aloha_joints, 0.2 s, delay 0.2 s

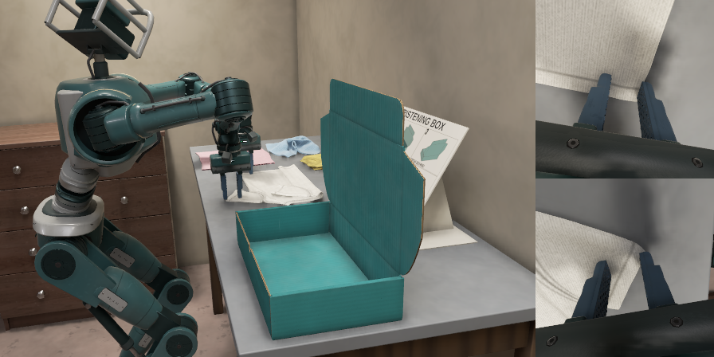R joints 103 24 -113 117 -86 69 -1, 355 -55 16, 0 0 -100, -100 -1 0, 31. L joints 93 45 -103 110 88 -80 -24, 429 174 16, 1 0 -100, -100 -1 -1, 29. Torso joints 274. Base. Camera 187 -1486 497, 18 94 -29, 98 -20 -4
[1.631, 0.777, -1.790, 1.914, 1.544, -1.388, -0.423, 0.26, 1.805, 0.413, -1.966, 2.040, -1.508, 1.208, -0.011, 0.28, 0.274, 0.000, 0.000, 0.000]

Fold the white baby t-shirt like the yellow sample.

[1.623, 0.775, -1.793, 1.910, 1.537, -1.381, -0.424, 0.26, 1.797, 0.411, -1.971, 2.036, -1.515, 1.203, -0.011, 0.28, 0.274, 0.000, 0.000, 0.000]
